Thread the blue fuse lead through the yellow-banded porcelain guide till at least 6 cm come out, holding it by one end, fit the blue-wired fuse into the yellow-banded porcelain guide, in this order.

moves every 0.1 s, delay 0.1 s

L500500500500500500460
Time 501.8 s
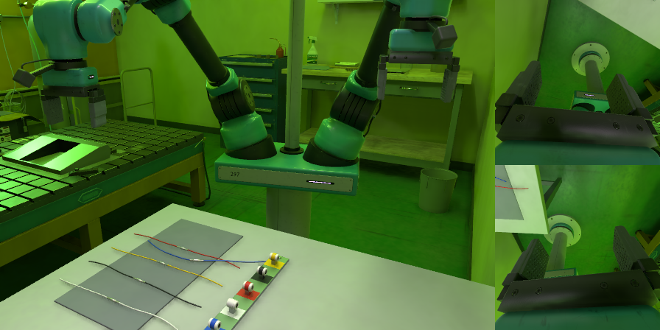C520 R413552449500600500403500524094 L572534422500600500403500525094

L497502499500501500460
L492506498499503501460
L482513496498507501460
L473521494498512502460
L464528492498515503462
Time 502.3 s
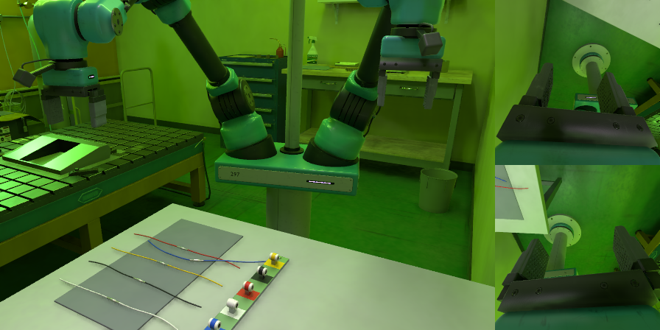C520 R413552449500600500403500524094 L566538421499600498405499533060

L461529491497516503500
L459530491497517503500
L458532490497518504500
L458531490496518504500
L458531491496517504500
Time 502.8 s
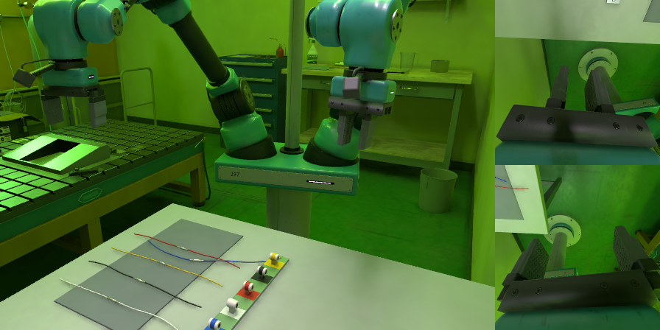C520 R413552449500600500403500524094 L545555415491600495421496561026

L459531491497517504500
L458532491497518503500
L458531491496517503500
L457532491496517504500
L459530491497517504500
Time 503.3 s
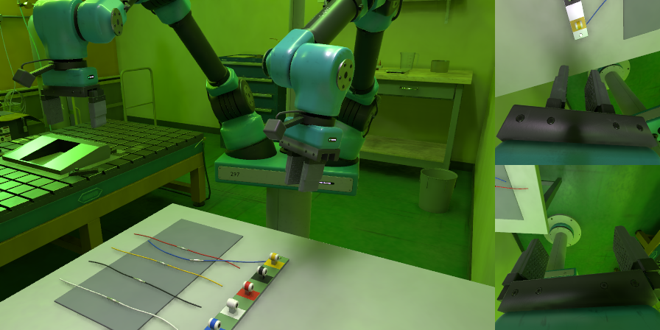C520 R413552449500600500403500524094 L522573410484598493445497584026

L459531491497518504500
L462530492497517504500
L468529493497516503500
L475529495497515502500
L480532496499513501500
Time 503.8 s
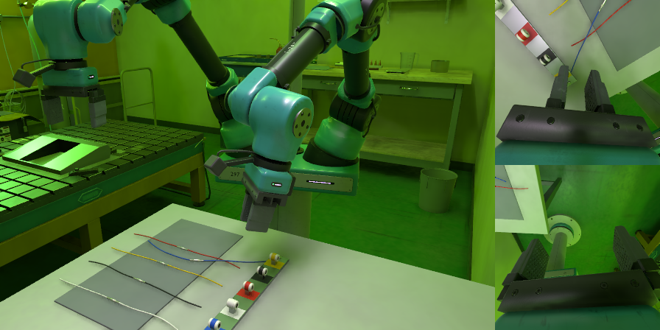C520 R413552449500600500403500524094 L502589405476597494475499597026

L485529497500510501500
L492521498500507500500
L497511499499504500500
L499505500
hold
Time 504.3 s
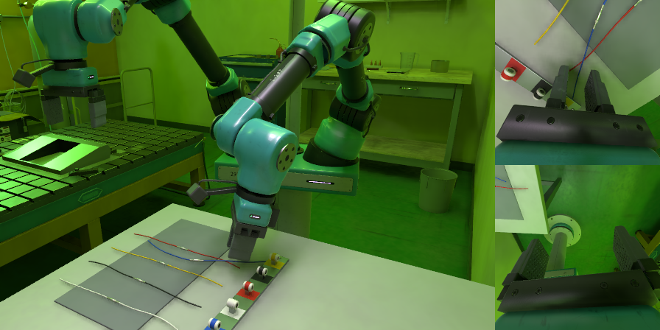C520 R413552449500600500403500524094 L496600404474597497489500599026

hold
L500500500500501500490
L500503500
L499506501500502500500
L499508501
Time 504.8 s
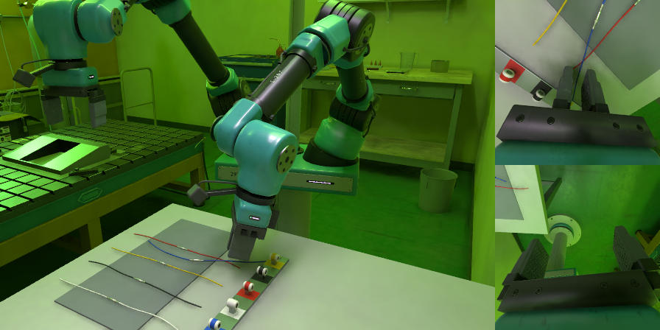C520 R413552449500600500403500524094 L496601404474597497490500600016

L499509501500501500500
L500508500
L500506500
L500503500
hold
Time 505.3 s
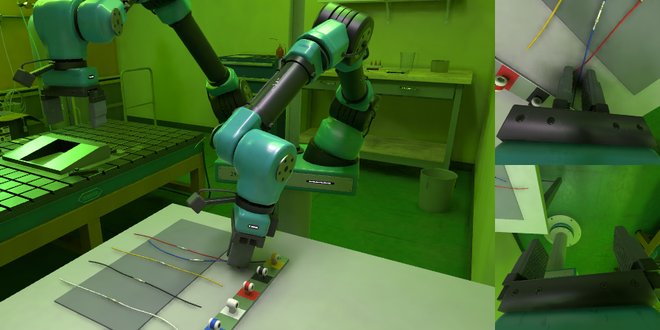C520 R413552449500600500403500524094 L496605405474597498492500600016

L500502500500500500484
hold
hold
hold
hold
hold
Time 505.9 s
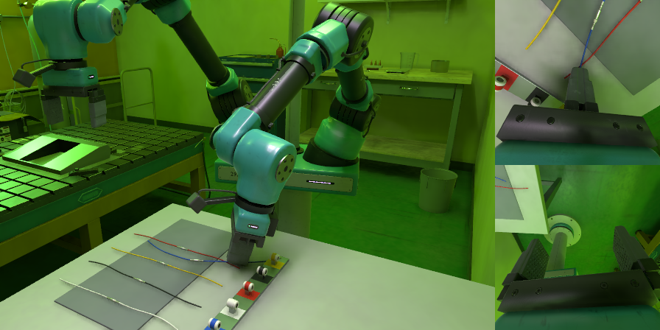C520 R413552449500600500403500524094 L496605405474597498492500600000

hold
hold
hold
hold
L500501499
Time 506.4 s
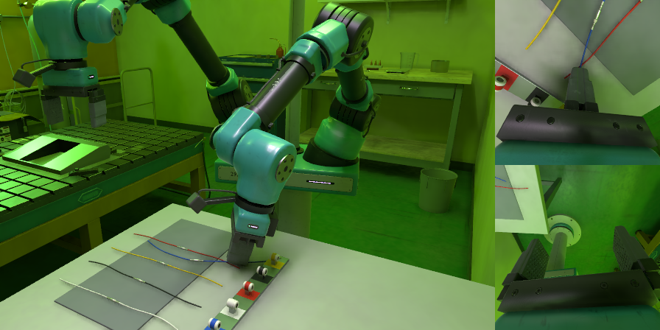C520 R413552449500600500403500524094 L496605405474597498492500600000

L500496501
L501491502
L501487503
L500488503
L500492502
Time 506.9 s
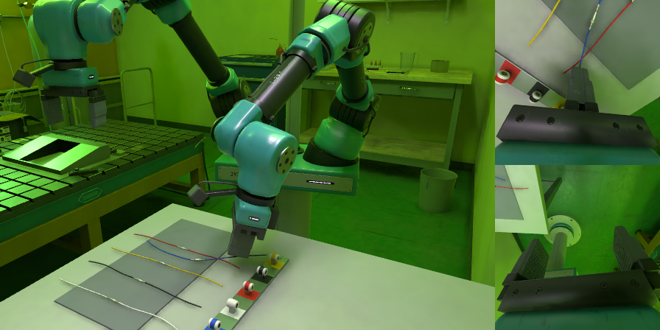C520 R413552449500600500403500524094 L496601406474597498492500600000

hold
hold
hold
hold
hold
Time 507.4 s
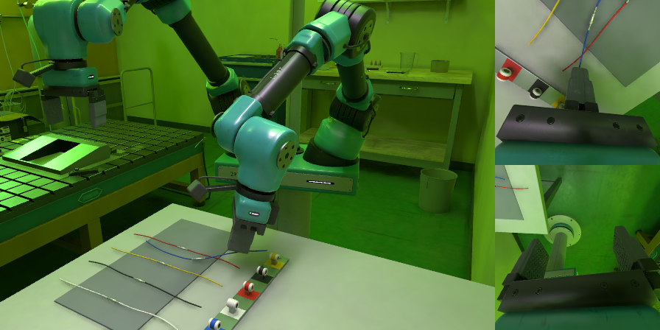C520 R413552449500600500403500524094 L496600406474597498492500600000

hold
hold
hold
hold
hold
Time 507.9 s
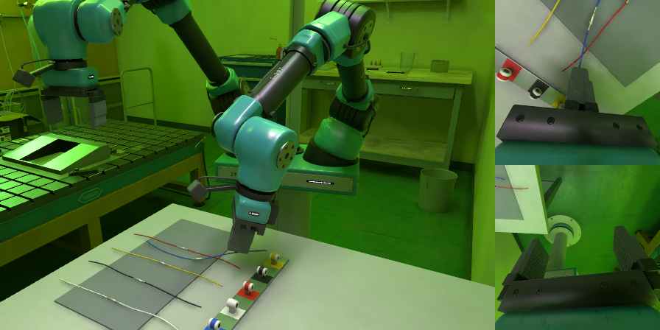C520 R413552449500600500403500524094 L496600406474597498492500600000

hold
hold
hold
L500500501500505500500
L501500503500510500500
L501501504500513500500
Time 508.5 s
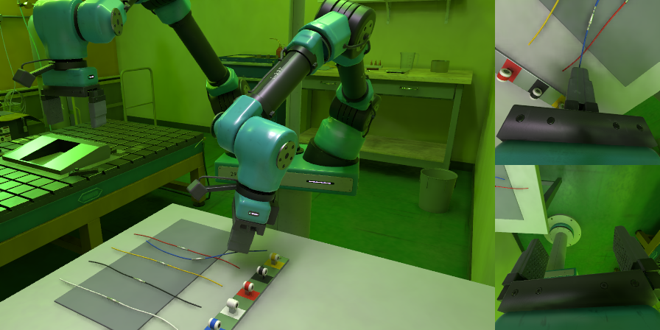C520 R413552449500600500403500524094 L496600406474597498495500600000

L501501504500515500500
L502501504500517500500
L502500504500518500500
L502500505500518500500
L502501505499517500500
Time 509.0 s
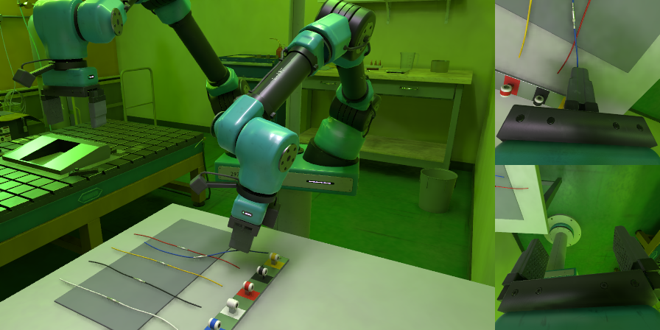C520 R413552449500600500403500524094 L497600408475597506524501597000

L501501504499514500500
L501500503500511500500
L501500501500506500500
hold
hold
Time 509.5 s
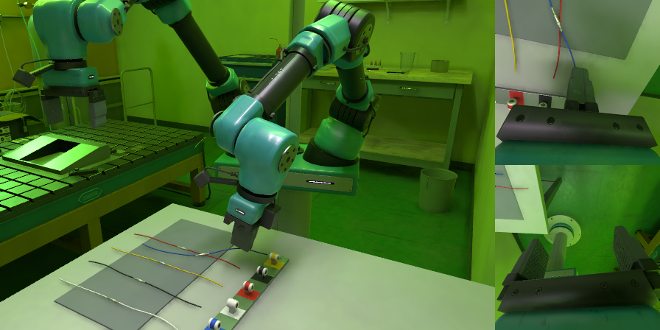C520 R413552449500600500403500524094 L498600410477597511546501589000

hold
hold
hold
hold
hold
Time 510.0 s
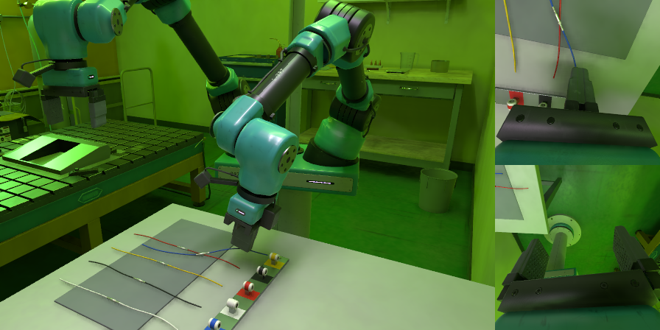C520 R413552449500600500403500524094 L498600410477597511546501589000

hold
hold
L502500500500501500500
L505500499
L508500497
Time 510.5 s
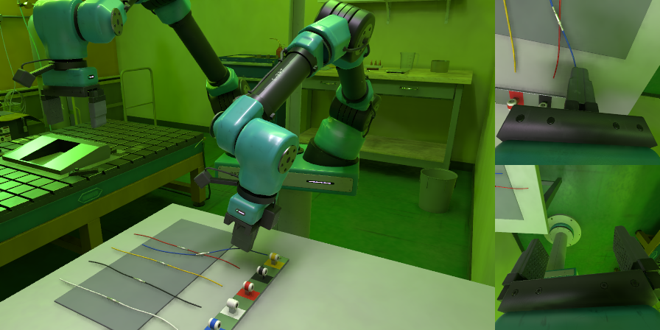C520 R413552449500600500403500524094 L498600410477597511546501589000

L509500495
L511500494
L512500493
L511500494
L509500495
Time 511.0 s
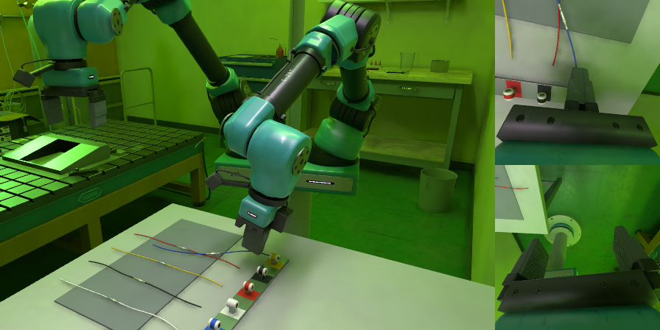C520 R413552449500600500403500524094 L503601408477597511547501588000

L505500497
hold
hold
L500500500
hold
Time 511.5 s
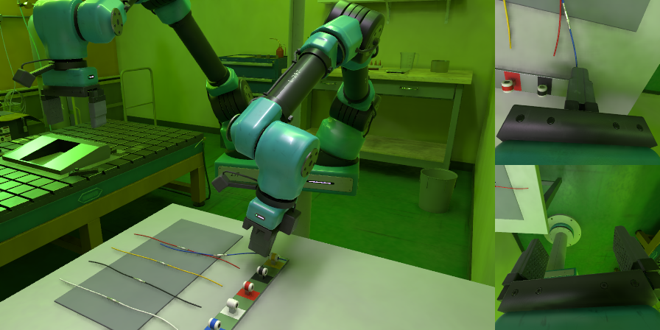C520 R413552449500600500403500524094 L506601406477597511547501588000

hold
hold
hold
hold
hold
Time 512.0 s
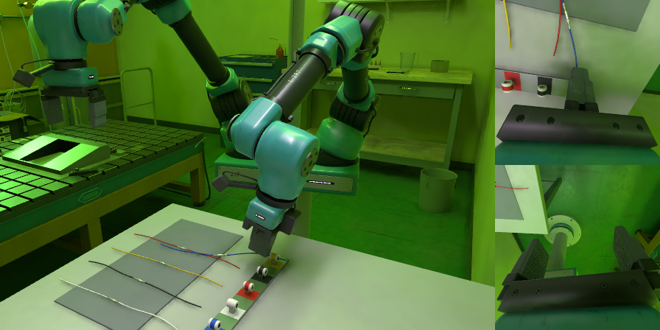C520 R413552449500600500403500524094 L506601406477597511547501588000

hold
hold
hold
hold
hold
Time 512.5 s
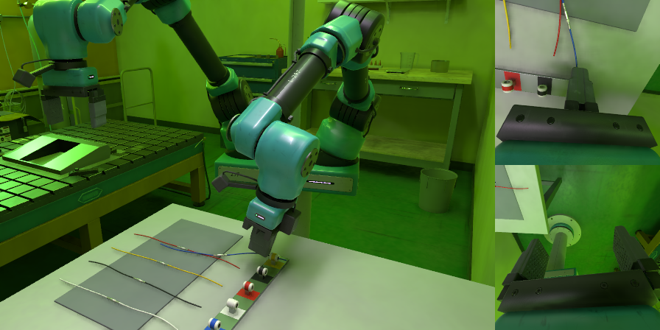C520 R413552449500600500403500524094 L506601406477597511547501588000

hold
hold
hold
hold
hold
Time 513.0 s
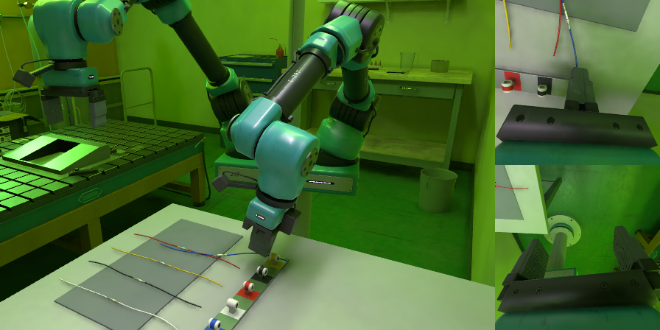C520 R413552449500600500403500524094 L506601406477597511547501588000

hold
hold
hold
hold
hold
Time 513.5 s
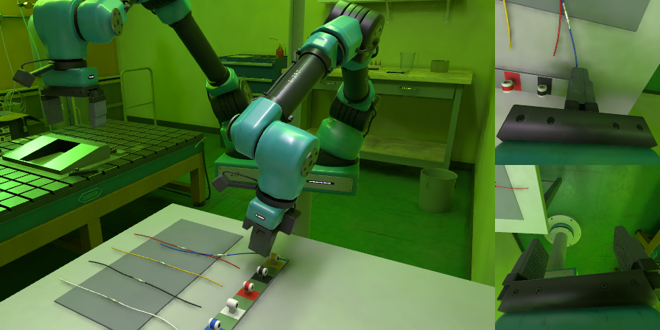C520 R413552449500600500403500524094 L506601406477597511547501588000

hold
hold
hold
hold
hold
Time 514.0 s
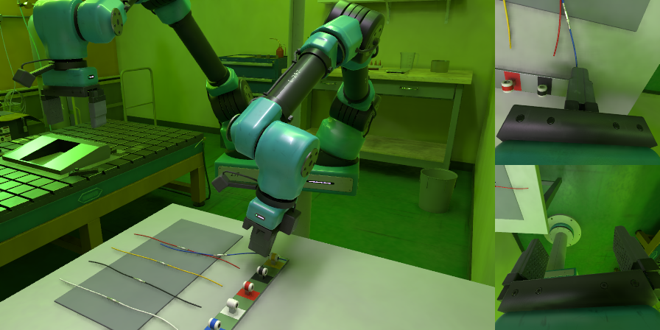C520 R413552449500600500403500524094 L506601406477597511547501588000

hold
hold
hold
hold
hold
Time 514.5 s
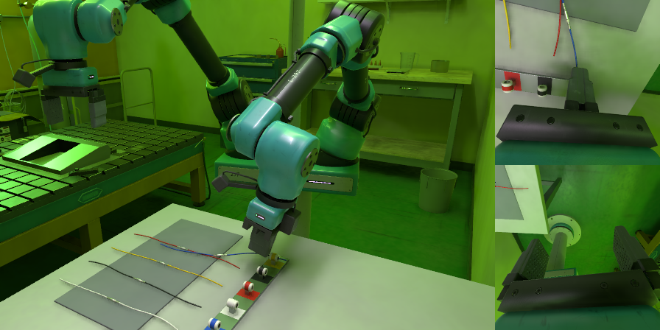C520 R413552449500600500403500524094 L506601406477597511547501588000

hold
hold
hold
hold
hold
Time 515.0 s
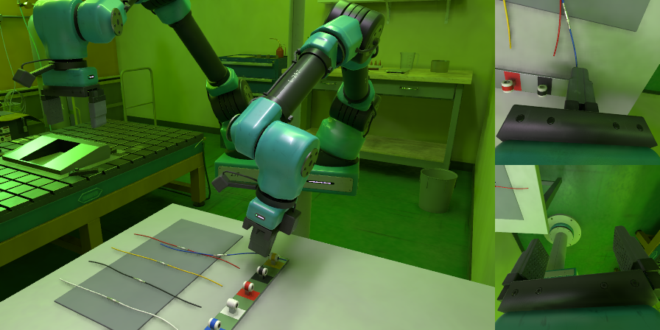C520 R413552449500600500403500524094 L506601406477597511547501588000

hold
hold
hold
L500500500500500500532
hold
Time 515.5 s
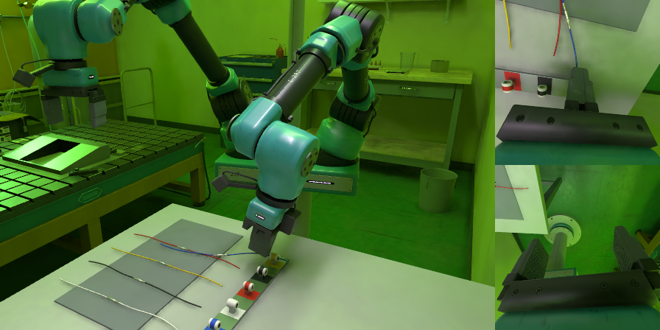C520 R413552449500600500403500524094 L506601406477597511547501588001

hold
hold
hold
hold
hold
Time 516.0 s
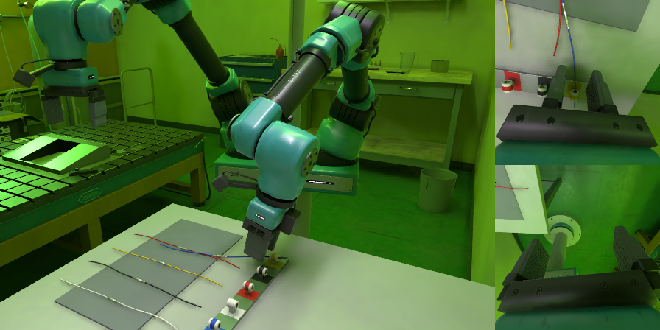C520 R413552449500600500403500524094 L506601406477597511547501588032

L502501499
L506502497
L511503493500500499500
L517505490
L521507489
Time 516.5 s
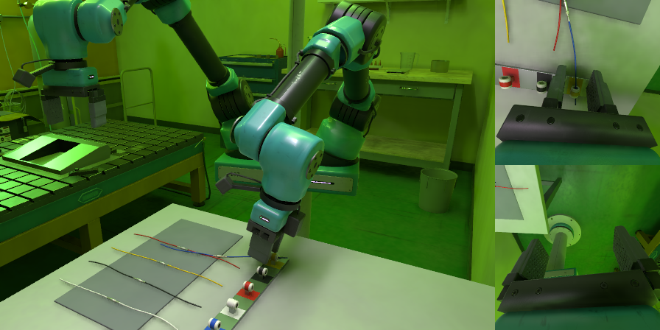C520 R413552449500600500403500524094 L508601405477597511547501588032

L521506489501501499500
L517505490
L513504492
L506502497
L502501499
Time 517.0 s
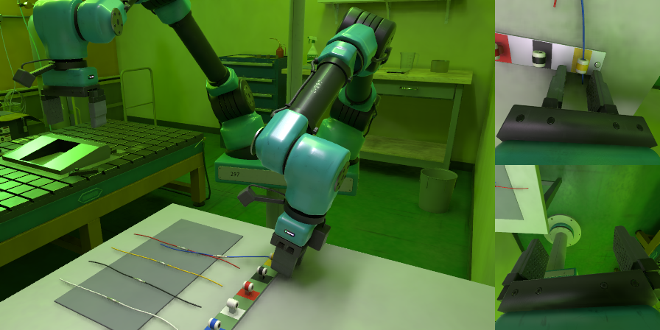C520 R413552449500600500403500524094 L518604400478597512548500588032

hold
hold
L500500500500500500468
hold
hold
hold
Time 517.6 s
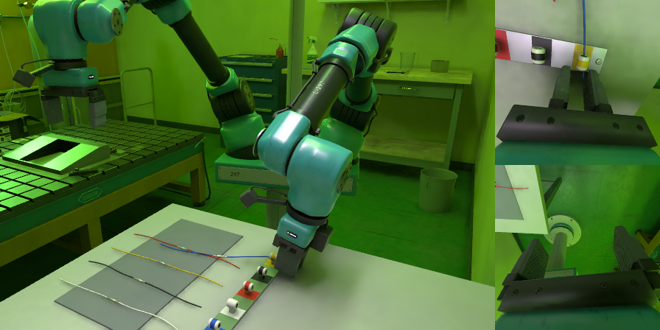C520 R413552449500600500403500524094 L519604400478597512548500588018

hold
hold
hold
hold
hold
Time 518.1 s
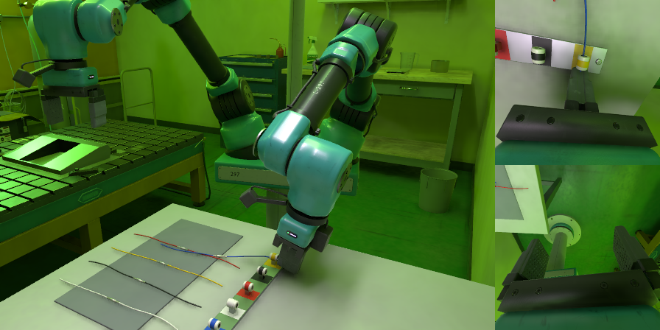C520 R413552449500600500403500524094 L519604400478597512548500588000

L504500498
L509500495
L515500491
L520500488
L524500487
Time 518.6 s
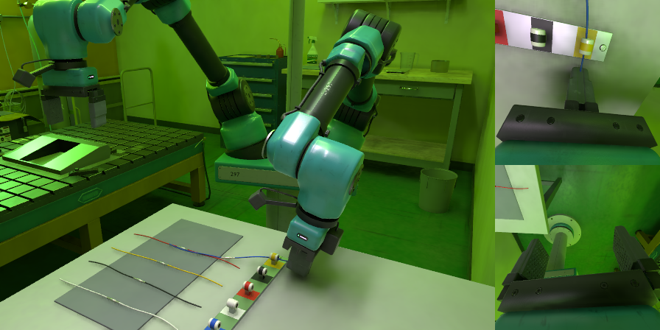C520 R413552449500600500403500524094 L524604397478597512548500588000

L525500486
L523500487
L519501490
L514500492
L511500494
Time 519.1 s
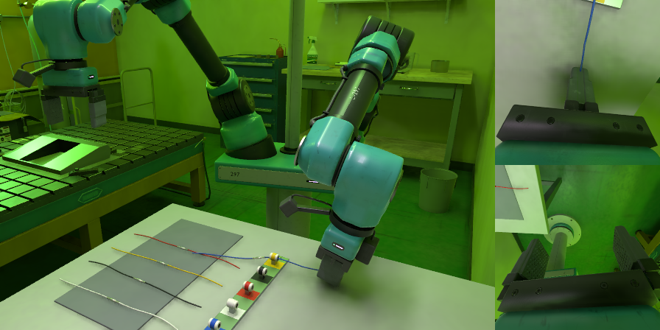C520 R413552449500600500403500524094 L536604391478597512548500588000

L509500495
L509500495
L508500495
L507500496
L505500497
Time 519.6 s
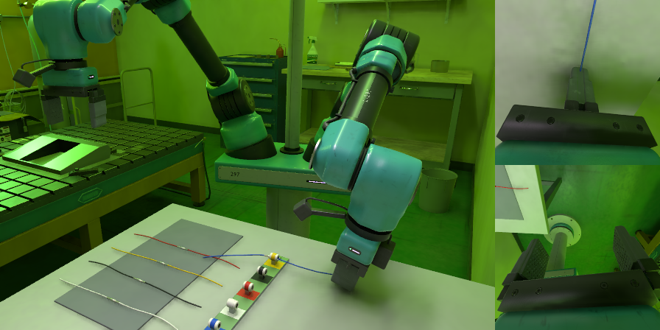C520 R413552449500600500403500524094 L540605388478597512548500588000

hold
hold
L500500500500500500540
L500500500500500500540
L500500500500500500540
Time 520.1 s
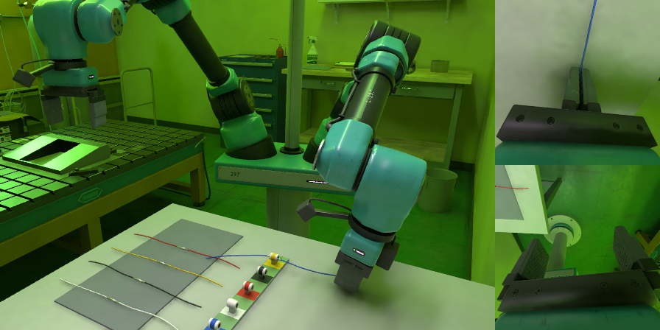C520 R413552449500600500403500524094 L541605387478597512548500588007

L500500500500500500540
L500500500500500500540
L500500500500500500540
L500500500500500500534
hold
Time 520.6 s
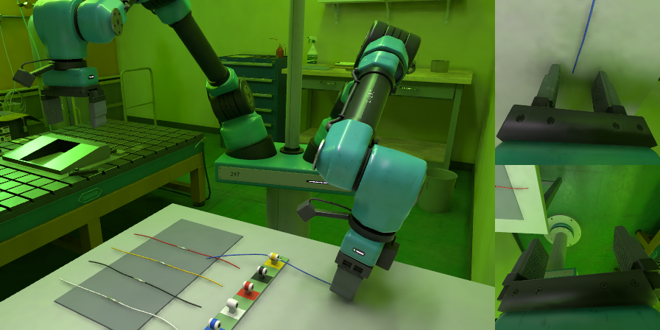C520 R413552449500600500403500524094 L541605387478597512548500588056

hold
hold
hold
hold
L500494500
L500488500
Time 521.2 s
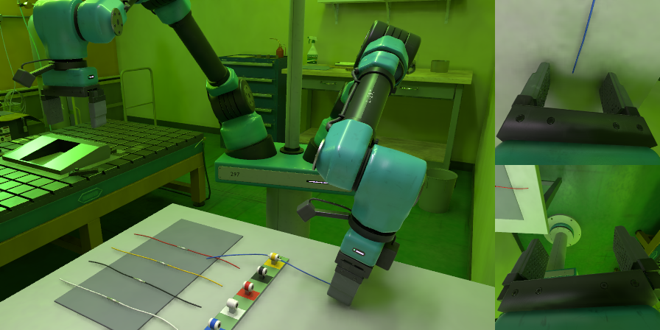C520 R413552449500600500403500524094 L541605387478597512548500588072

L500478500
L500471502
L501466505
L502468509
L502477508
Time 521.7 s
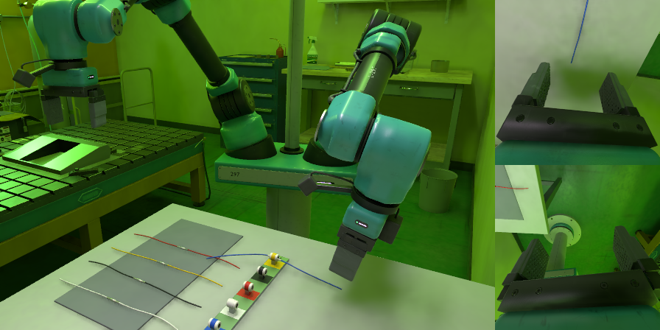C520 R413552449500600500403500524094 L542592388478597512548500588072

L502486506
L501493503
hold
hold
hold
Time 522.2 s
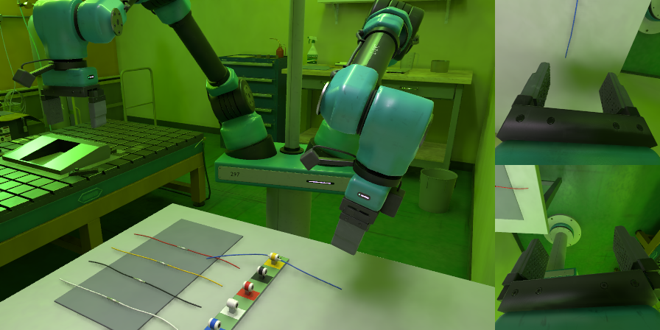C520 R413552449500600500403500524094 L542584391478597512548500588072

hold
hold
hold
hold
hold
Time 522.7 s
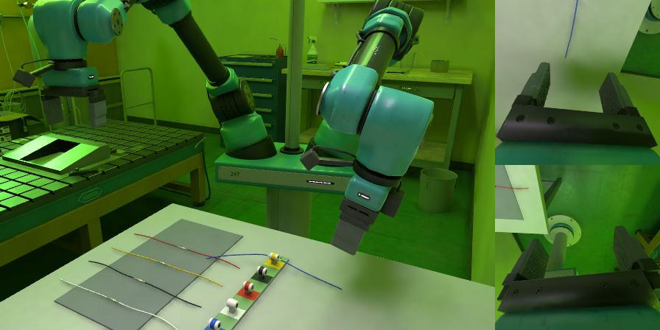C520 R413552449500600500403500524094 L542584391478597512548500588072

hold
hold
hold
hold
hold
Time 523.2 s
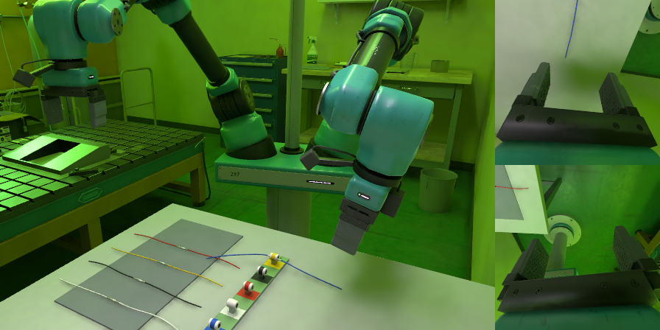C520 R413552449500600500403500524094 L542584391478597512548500588072

done
